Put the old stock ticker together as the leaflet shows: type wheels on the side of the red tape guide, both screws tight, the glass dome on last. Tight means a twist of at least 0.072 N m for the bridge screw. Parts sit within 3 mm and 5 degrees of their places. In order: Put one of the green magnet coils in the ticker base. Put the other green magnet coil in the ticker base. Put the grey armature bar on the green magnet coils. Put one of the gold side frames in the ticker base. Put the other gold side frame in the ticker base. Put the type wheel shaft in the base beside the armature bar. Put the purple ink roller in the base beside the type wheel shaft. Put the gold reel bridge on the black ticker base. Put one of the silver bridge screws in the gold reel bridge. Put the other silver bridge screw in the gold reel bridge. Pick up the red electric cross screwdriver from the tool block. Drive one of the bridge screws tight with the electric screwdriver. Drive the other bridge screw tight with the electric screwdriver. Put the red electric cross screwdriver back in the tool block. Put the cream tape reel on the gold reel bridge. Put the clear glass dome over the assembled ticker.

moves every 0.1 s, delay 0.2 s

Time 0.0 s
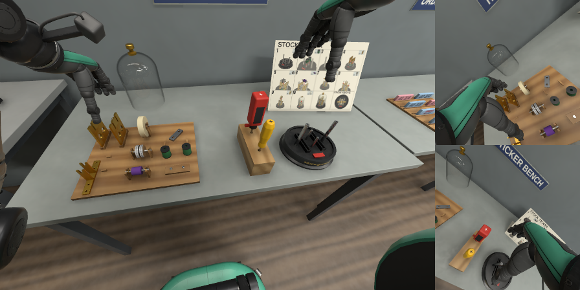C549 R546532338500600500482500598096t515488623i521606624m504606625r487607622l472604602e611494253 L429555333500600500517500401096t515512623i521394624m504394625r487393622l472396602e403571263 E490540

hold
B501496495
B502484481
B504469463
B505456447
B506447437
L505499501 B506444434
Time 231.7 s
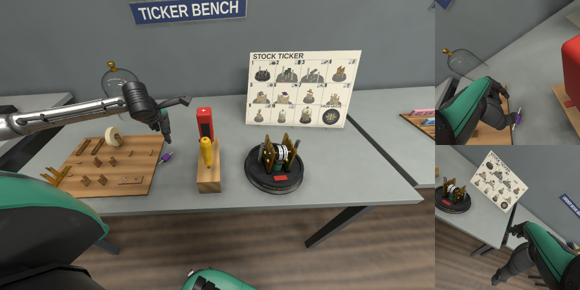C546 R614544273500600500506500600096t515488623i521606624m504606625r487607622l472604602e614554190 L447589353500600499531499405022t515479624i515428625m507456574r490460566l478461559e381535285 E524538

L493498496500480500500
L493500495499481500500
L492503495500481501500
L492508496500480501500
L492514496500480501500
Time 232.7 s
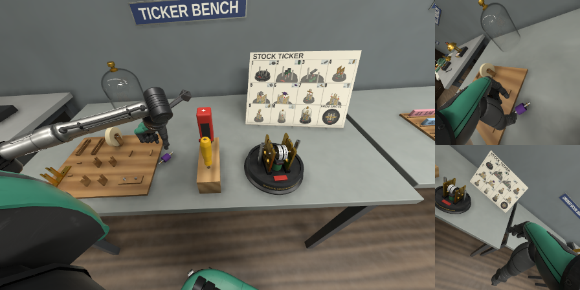C546 R614545273500600500506500600096t515488623i521606624m504606625r487607622l472604602e614554190 L440599349500600499581499441022t515479624i515428625m507456574r490460566l478461559e387548291 E524538

L500506499
L500501500
hold
hold
hold
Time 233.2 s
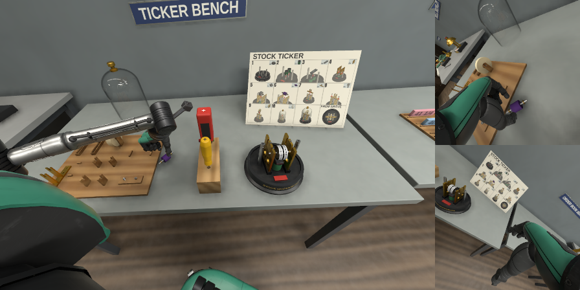C546 R614544273500600500506500600096t515488623i521606624m504606625r487607622l472604602e614554190 L440604349500600499581499442022t515479624i515428625m507456574r490460566l478461559e387549291 E524538

L500509500
L499517500
L499521500
L500517500
L500510500
L500504500
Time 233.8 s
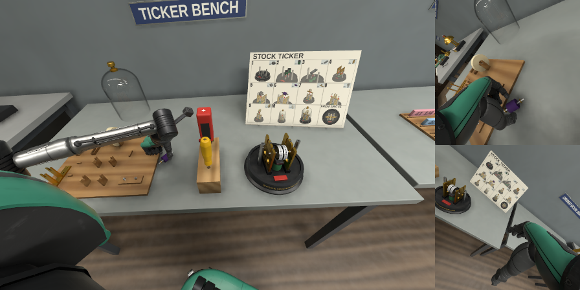C546 R614544273500600500506500600096t515488623i521606624m504606625r487607622l472604602e614554190 L440611349500600499581499442022t515479624i515428625m507456574r490460566l478461559e388551290 E524538

hold
Lt500497500i500502500
Lt500495500i500504500
Li500504500
Lt500496500i500504500
Lt500497500i500504500
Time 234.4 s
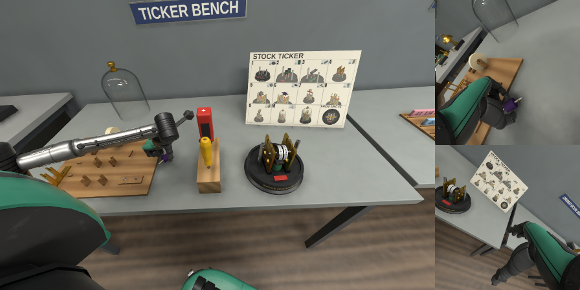C546 R614544273500600500506500600096t515488623i521606624m504606625r487607622l472604602e614554190 L440612349500600499581499442017t515475624i515430625m507456574r490460566l478461559e388552290 E524538

Lt500497500i500504500
Lt500497500i500504500
Lt500496500i500505500
Lt500497499i500504499
Lt501490497i502510497m500500498r500500498l500500498
Lt501483495i502516494m500500497r500500497l501500497
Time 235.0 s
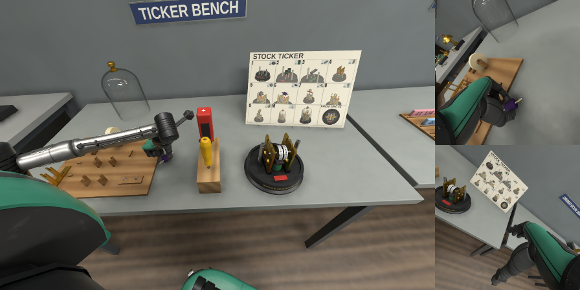C546 R614545273500600500506500600096t515488623i521606624m504606625r487607622l472604602e614554190 L440612349500600499581499442010t515471624i515436626m507456574r490460566l478461559e388552290 E524538

Lt501482494i502516494m500500497
Lt502482494i503517494m500500497r500500497l501499497
Lm500500497r500500497
Lm500500497l500500498
Lm500500497r500500497l500500498
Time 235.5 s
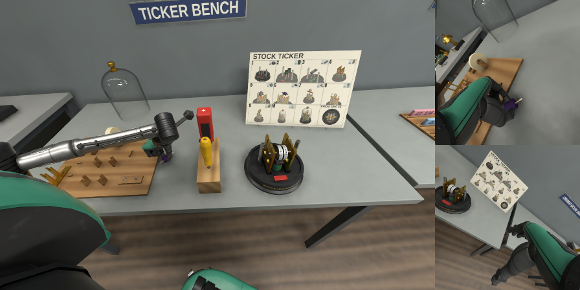C546 R614545273500600500506500600096t515488623i521606624m504606625r487607622l472604602e614554190 L440612349500600499581499442008t515470624i516437625m507456569r490460561l479460555e388552290 E524538

hold
Lm500500497r500499497l500499498
hold
hold
L500494500m500499498r499499499l500499499e499495501
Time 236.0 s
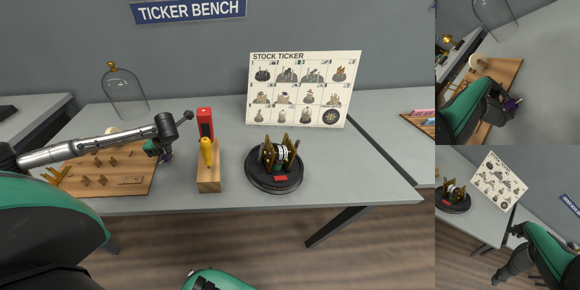C546 R614544273500600500506500600096t515488623i521606624m504606625r487607622l472604602e614554190 L440612349500600499581499442008t515470624i516437625m507456565r491459557l479459552e388552290 E524538

L500489500e499493502
L500486500
L500489499r500498499
L500491500
hold
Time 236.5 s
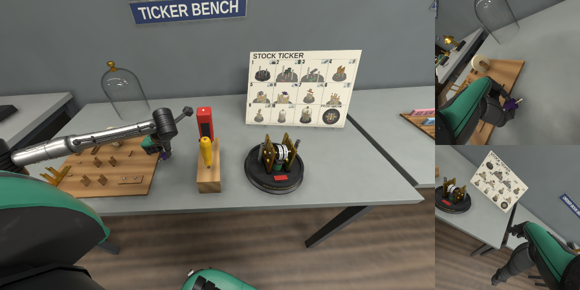C546 R614544273500600500506500600096t515488623i521606624m504606625r487607622l472604602e614554190 L440607349500600499581499442009t515470624i516437625m507455563r490458556l478458551e387549291 E524538

L500498500
hold
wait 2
L501487500
L503473502
L510459508498502499500
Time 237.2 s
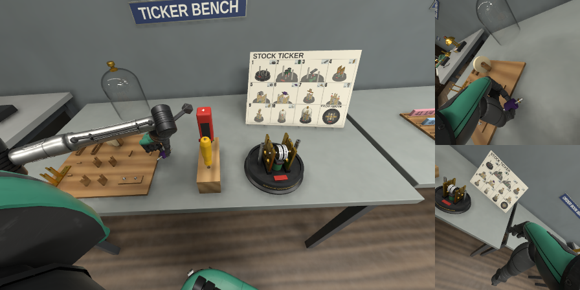C546 R614544273500600500506500600096t515488623i521606624m504606625r487607622l472604602e614554190 L440606349500600499581499442009t515470624i516437625m507455563r490457556l478458551e387548291 E524538

L518456513495505498500
L528458521493507496500
L537466527491509495500e533506531
L543475531490511494500e539499534
L545480533490512494500e542494533
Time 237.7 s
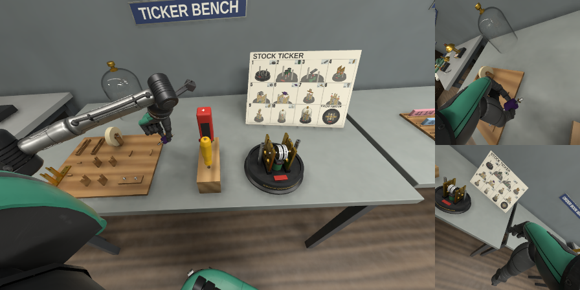C546 R614544273500600500506500600096t515488623i521606624m504606625r487607622l472604602e614554190 L449587355504600492577492437009t515470624i516437625m507455563r490457556l478458551e397551300 E524538

L548486532489512493500e544490531
L550489530489512493500e545482529
L552490525489513493500e545477525
L554489519489513493500t503482495e548480520
L556489509488513492500
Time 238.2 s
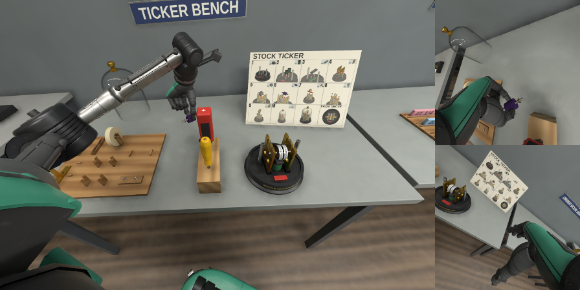C546 R614544273500600500506500600096t515488623i521606624m504606625r487607622l472604602e614554190 L473578370510595471561471426009t515470624i516437625m507455563r490457556l478458551e419544315 E524538

L556490500488513492500
L555491489488513492500e543490507
L553491481489513493500e537487504
L551490473489512493500e530487501
L548491468490511493500e526489500
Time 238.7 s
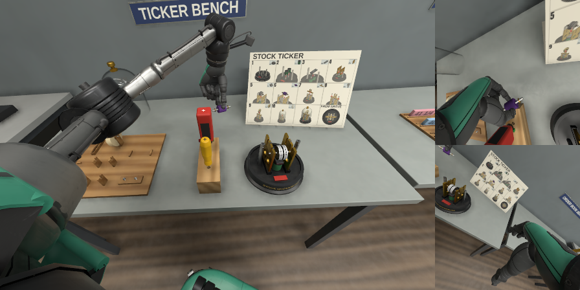C546 R614544273500600500506500600096t515488623i521606624m504606625r487607622l472604602e614554190 L500572369512585448538448423009t516470624i516437625m507455563r490457556l478458551e443537320 E524538

L546492465490511493500e523489499
L545494464490511494500e525493498
L545499464490510494500e528499497
L544506465490510494500
L538517470491508495500
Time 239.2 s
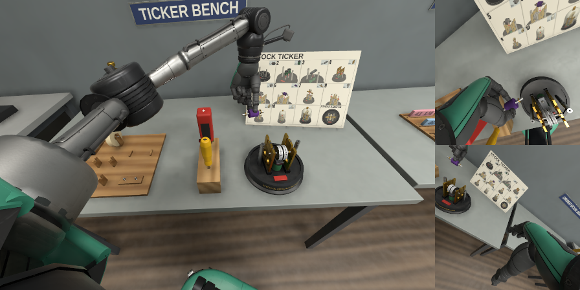C546 R614544273500600500506500600096t515488623i521606624m504606625r487607622l472604602e614554190 L524568352508573432516432429009t516470624i516437625m507455563r490457556l478458551e456533320 E524538

L529527476493507496500
L517528486
L506522494
L501513499500500499500
L499506500
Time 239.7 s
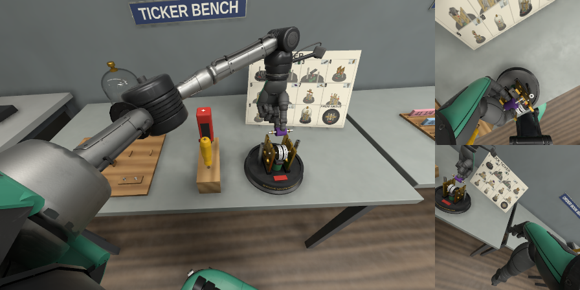C546 R614545273500600500506500600096t515488623i521606624m504606625r487607622l472604602e614554190 L539578340504564424504423436009t516470624i516437625m507455563r490457556l478458551e464540317 E524538

L500502500
L500501500
hold
hold
hold
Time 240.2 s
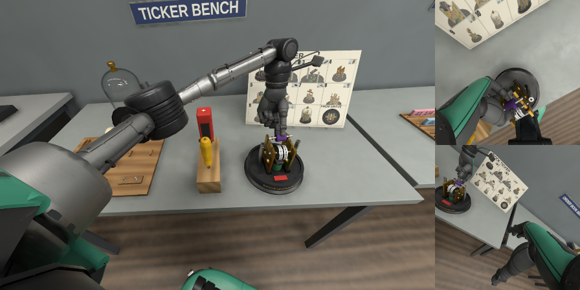C546 R614545273500600500506500600096t515488623i521606624m504606625r487607622l472604602e614554190 L539581340504564424504423436009t516470624i516437625m507455563r490457556l478458551e464541317 E524538

L499499500500500499500
L498499500500501497500
L498498500500501495500
L497498500500501495500
L498499500500501496500
L499501500500501497500
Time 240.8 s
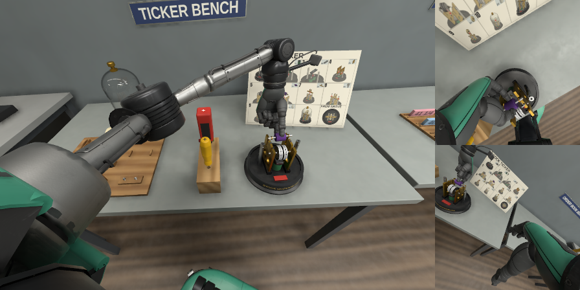C546 R614545273500600500506500600096t515488623i521606624m504606625r487607622l472604602e614554190 L538580340507564424499423436009t516470624i516437625m507455563r490457556l478458551e461542318 E524538

L500502500
L500503500
L499503500
L498502500
L497502499
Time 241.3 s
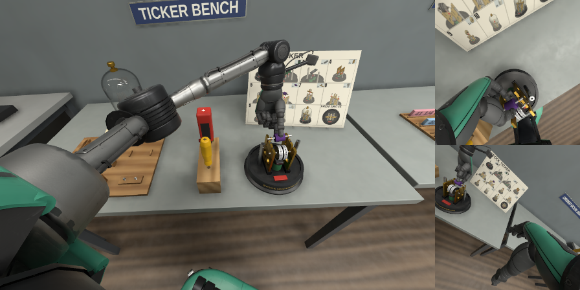C546 R614545273500600500506500600096t515488623i521606624m504606625r487607622l472604602e614554190 L538582340508564423496423436009t516470624i516437625m507455563r490457556l478458551e460543318 E524538

L498504499
L500505500500500501500
L501505501500500503500
L501504500500500504500
L501504500500500504500
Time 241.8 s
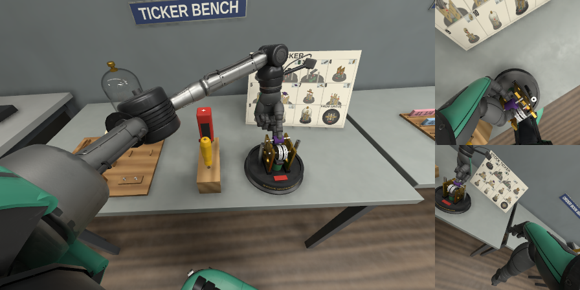C546 R614544273500600500506500600096t515488623i521606624m504606625r487607622l472604602e614554190 L537583340507564423497423436009t516470624i516437625m507455563r490457556l478458551e460544318 E524538

L500503500500500504500
L501503500500500504500
L501504500500500504500
L501505500
L500505500
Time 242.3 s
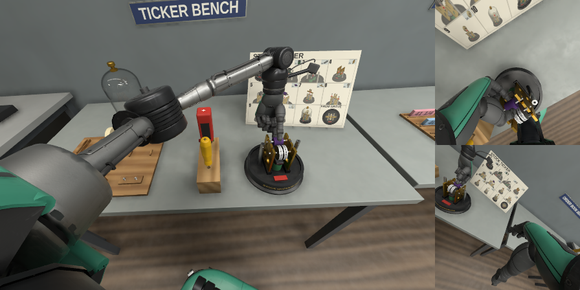C546 R614544273500600500506500600096t515488623i521606624m504606625r487607622l472604602e614554190 L538585340502564423503423436009t517470624i516437625m507455563r490457556l478458551e464543317 E524538

L499505500t501482494i501516495
L499504500
L500504500
L500503500
hold
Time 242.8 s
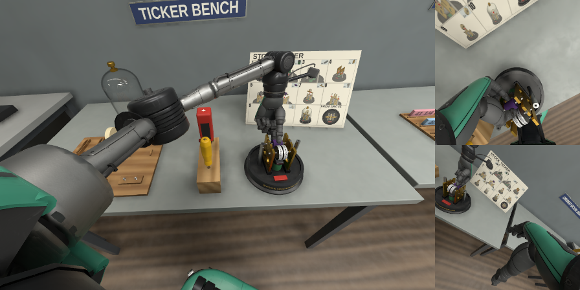C546 R614544273500600500506500600096t515488623i521606624m504606625r487607622l472604602e614554190 L538588340502564423503423436009t516470624i515437625m507455563r490457556l478458551e464544317 E524538

hold
L500500500
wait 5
L500500499500500498500
L500500499500499496500
L499500500500499495500
hold
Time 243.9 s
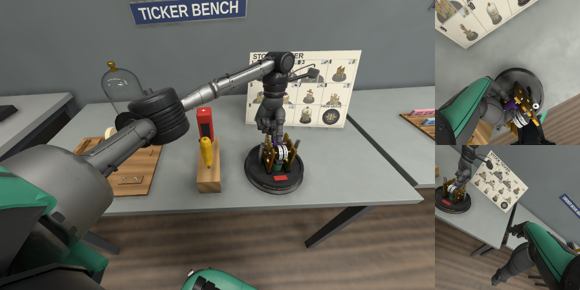C546 R614545273500600500506500600096t515488623i521606624m504606625r487607622l472604602e614554190 L538588340503564423502423436009t516470624i515437625m507455563r490457556l478458551e463545317 E524538

hold
hold
Lt500486496i502512496
Lt500495499i501504499
Lt500501500i500499500
Lt500501500i500499500
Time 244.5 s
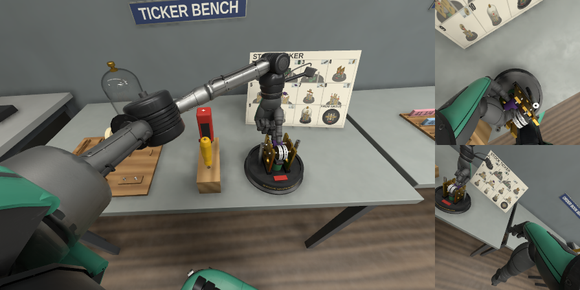C546 R614544273500600500506500600096t515488623i521606624m504606625r487607622l472604602e614554190 L538588340506564423500423436009t516470624i515437625m507455563r490457556l478458551e461545317 E524538

Lt500502500i500499500
Lt500502500i500498500
Lt500504500i500496500m500500502r500501501l500501501
Lm500501506r500501502l500500503
Lr500502506l500502505
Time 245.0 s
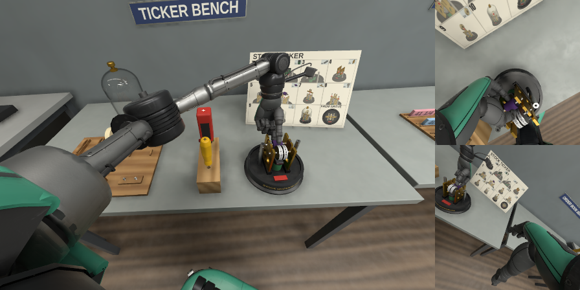C546 R614544273500600500506500600096t515488623i521606624m504606625r487607622l472604602e614554190 L538588340506564423500423436014t516473624i515434625m507455563r490457556l478458551e461545317 E524538

Li500499500m499500506r500501504l500501503
Lt499501500m499500502r500501506l501502504
L500498501m500500502r500501505
L500496503m500500502r500501503l501501503
L500494506r500500502
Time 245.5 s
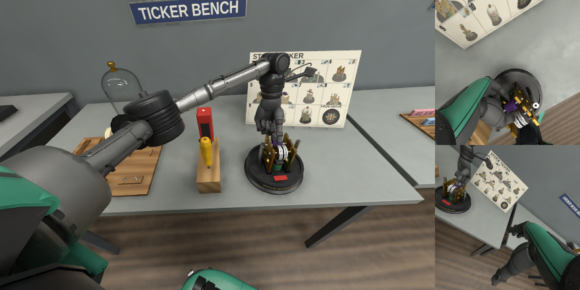C546 R614544273500600500506500600096t515488623i521606624m504606625r487607622l472604602e614554190 L538588340506564423500423436018t515476624i515430626m506456570r490459563l478461557e461545317 E524538

L499493509m500500502
L499490512m500500502
L498484514m500500502
L499469512
L499453509
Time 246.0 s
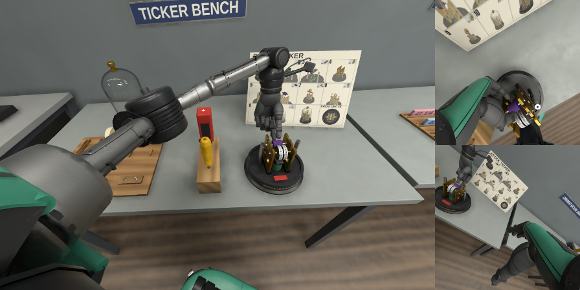C546 R614544273500600500506500600096t515488623i521606624m504606625r487607622l472604602e614554190 L538584345506564423500423436018t515476624i515430626m506457573r490460566l479461559e465542317 E524538

L499438505e508464498
L495433502501500500500e504458499
L479436502503500500500e483461504
L461448503505500500500t500503500i500497500e459471508
L442469504507500501500t500505500i500495500e436480510
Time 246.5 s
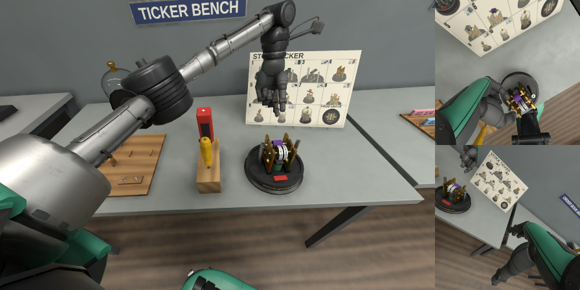C546 R614545273500600500506500600096t515488623i521606624m504606625r487607622l472604602e614554190 L536558348506565424500424435018t515476624i515430626m506457574r490460566l479461559e466525317 E524538

L432490505508500501500e425488506
L427506505508500501500t500503500e421496499
L428513505509500501500e425502492
L429516505509500501500
L429517505509500501500
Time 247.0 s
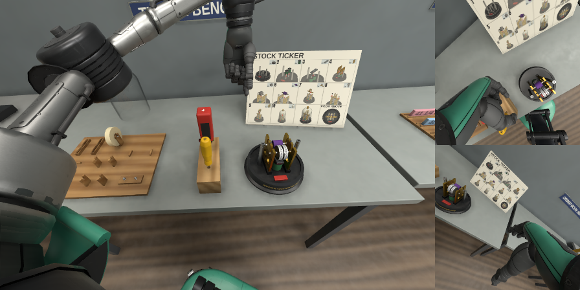C546 R614545273500600500506500600096t515488623i521606624m504606625r487607622l472604602e614554190 L506549351506574433501433426026t515481624i515425626m506456574r490460566l479461559e431520318 E524538

L429516505509500501500
L429517504509501502500
L429517503509500502500
L430516502509500501500
L430516499509500501500
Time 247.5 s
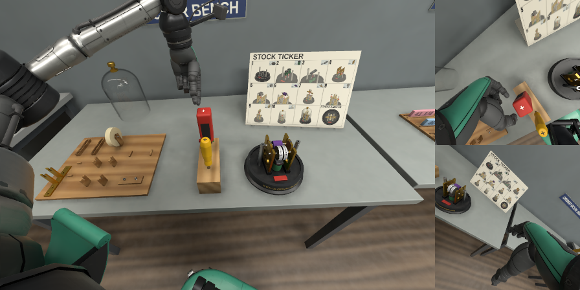C546 R614545273500600500506500600096t515488623i521606624m504606625r487607622l472604602e614554190 L471559354505584446502446416026t515482624i515425626m506456574r490460566l479461559e400526306 E524538

L430516496509500501500
L429517491509500502500
L430516488509500501500
L431516485509500501500
L431516482509500501500e476507438
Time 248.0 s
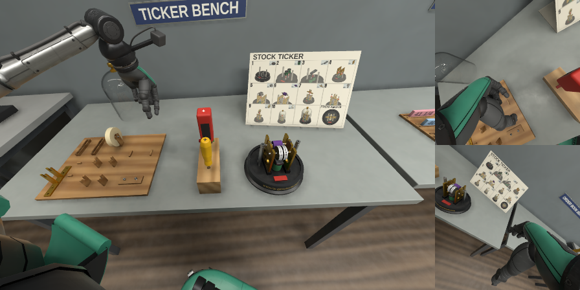C546 R614545273500600500506500600096t515488623i521606624m504606625r487607622l472604602e614554190 L435567353503592460503460408026t515482624i515425626m506456574r490460566l479461559e379530281 E524538

L432516480509500502500
L433516478509499501500
L432516477508499501500
L431516477509500501500
L432516478509500501500e503509450
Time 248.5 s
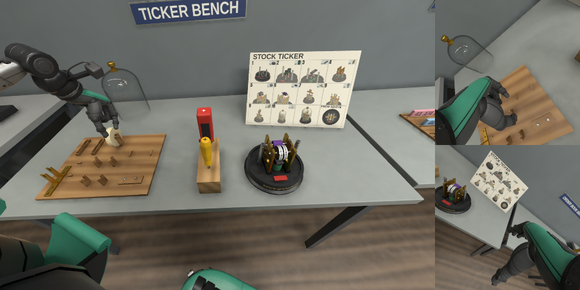C546 R614545273500600500506500600096t515488623i521606624m504606625r487607622l472604602e614554190 L401576344503597475504475403026t515482624i515425626m506456574r490460566l479461559e371532250 E524538

L432516478509500501500e506514455
L433517478509500501500
L434517478508499502500
L441517480507499501500
L450517483507500501500
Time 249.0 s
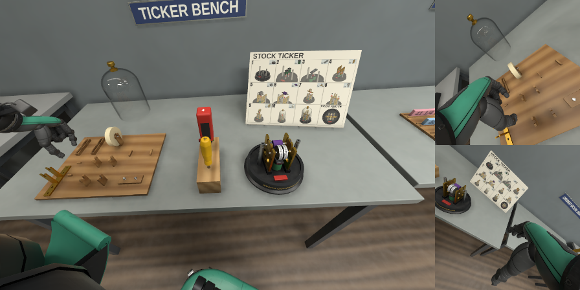C546 R614544273500600500506500600096t515488623i521606624m504606625r487607622l472604602e614554190 L367584334502600491504491401026t515482624i515425626m506456574r490460566l479461559e373537229 E524538

L465516488505500501500
L479514493503500501500e503510495
L491508497e501507500
L496504499e501504499
Le500502501
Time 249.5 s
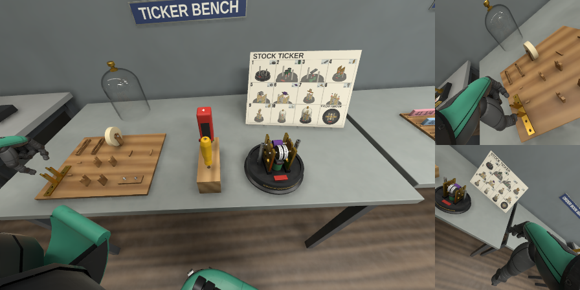C546 R614544273500600500506500600096t515488623i521606624m504606625r487607622l472604602e614554190 L348592328501600499504499400026t515482624i515425626m506456574r490460566l479461559e375543225 E524538

hold
hold
hold
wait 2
L500507499
L499514499
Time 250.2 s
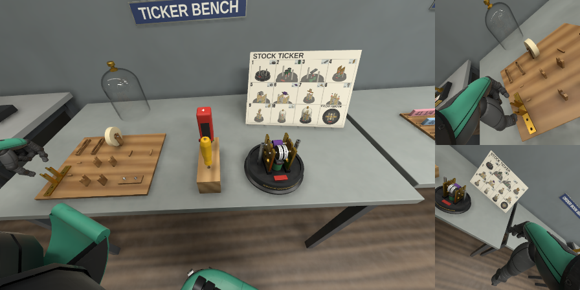C546 R614544273500600500506500600096t515488623i521606624m504606625r487607622l472604602e614554190 L347593328501600499504499400026t515482624i515425626m506456574r490460566l479461559e375543225 E524538

L499520499
L500520501
L500517500
L500513500
hold
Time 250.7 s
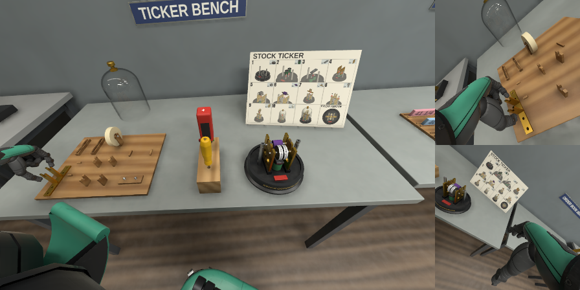C546 R614544273500600500506500600096t515488623i521606624m504606625r487607622l472604602e614554190 L347601328501600499504499400026t515482624i515425626m506456574r490460566l479461559e375545225 E524538

L500503500
L500500500
Lt500494500i500505500
hold
Lt500495500i500506500
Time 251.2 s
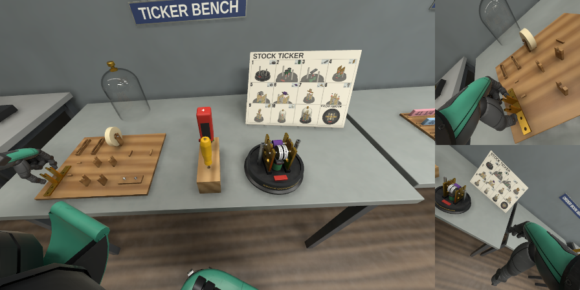C546 R614544273500600500506500600096t515488623i521606624m504606625r487607622l472604602e614554190 L347603328500600499504499400024t515480624i515426626m506456574r490460566l479461559e375545226 E524538

Lt500496500i500506500
Lt500496500i500501500
Lt500496500
Lt500495499i500508498
Lt502482495i503521494m500500498r500500498l500499498
Lt503471489i505532488m500500497r500500497l501500497
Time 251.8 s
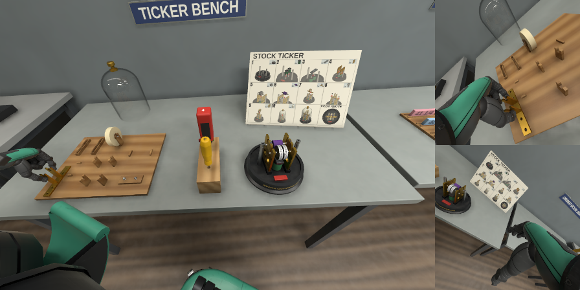C546 R614544273500600500506500600096t515488623i521606624m504606625r487607622l472604602e614554190 L347603327500600499504499400015t515474625i515431626m506456574r490460566l479461559e375545225 E524538

Lt504466486i506534485m500500497l501500497
Li506534485m500500497r500500497l501500497
Lm500500497r500500497
Lm500500497r500500497l500500498
Lm500500497r500500497l500500498
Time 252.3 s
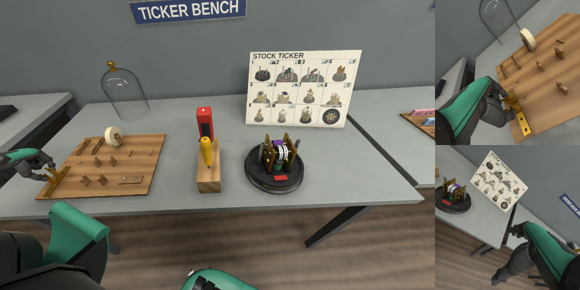C546 R614544273500600500506500600096t515488623i521606624m504606625r487607622l472604602e614554190 L347603327500600499504499400012t515472624i515434625m506456570r490460562l479461555e375545225 E524538

hold
Lm500500497r500499497l500499498
hold
hold
L500486500m500499498r499499499l500499499
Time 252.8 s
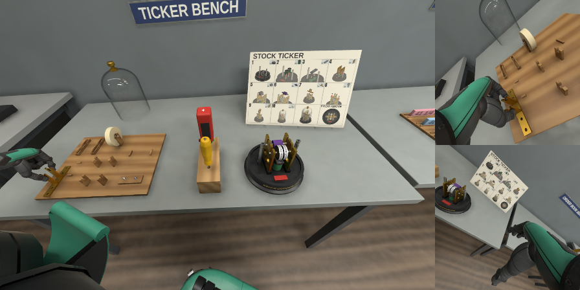C546 R614544273500600500506500600096t515488623i521606624m504606625r487607622l472604602e614554190 L347603327501600499504499400012t515472624i515434625m507456565r491459558l479460552e375545225 E524538

L501471500
L506453500500502500500e499491498
L514443500500503500500t503467486r500498499l500499500
L526439501500506500500
L539442502500509500500
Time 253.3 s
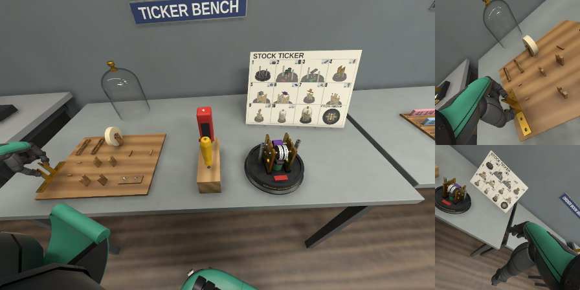C546 R614544273500600500506500600096t515488623i521606624m504606625r487607622l472604602e614554190 L349590327500600499503499400013t515472624i515434625m507455563r490458556l478459551e375542224 E524538

L552451503500512499500
L562461503500515499500e499497501
L569472503500516499500e498499506
L572479503500517499500e497499509
L573483503500517499500e496498513
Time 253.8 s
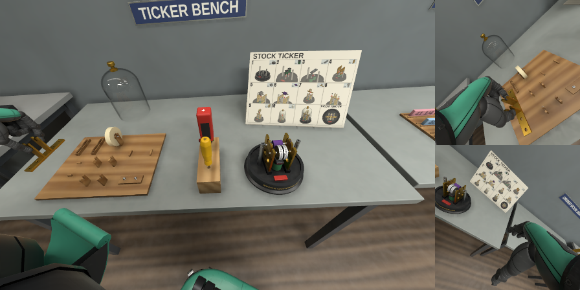C546 R614544273500600500506500600096t515488623i521606624m504606625r487607622l472604602e614554190 L371566328500600500484500401012t515472624i515434625m507455563r490457556l478458551e375538224 E524538

L573484503500518499500e495497519
L574484503500518499500e493497524
L574484503500518499500e493494532
L573484503500517499500e493493538
L573486502500517499500e495494545
